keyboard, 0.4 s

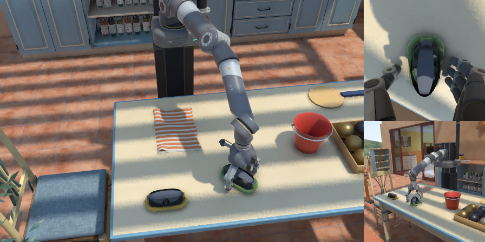R 211 1170 933, 1 100 -2, 67 0 74, 116, tips 0 -71 176, 30 68 178, 0 68 178, -30 69 178. Camera 1203, -1 68 74, 100 2 0

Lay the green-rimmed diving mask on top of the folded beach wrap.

> x14 thumb 0 1 0 index 0 -6 0 middle 0 -5 0 ring 0 -4 0
